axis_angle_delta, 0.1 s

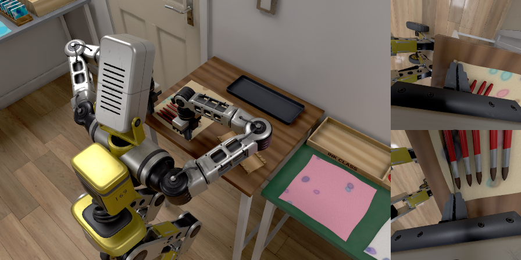R 300 -16 13, 0 0 -100, 100 1 0, 2. L 298 204 13, 1 0 -100, 100 0 1, 2. Base. Camera -275 -635 1004, 47 47 -75, 68 -73 -3

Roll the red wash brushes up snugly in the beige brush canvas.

right position: 0.0 0.0 -0.2; rotation: -0.09 0.99 0.12 0.2; gripper: 0.6
left position: 0.0 0.0 -0.2; rotation: -0.40 0.92 -0.06 0.2; gripper: 0.4
base: 0.0 0.0 0.0
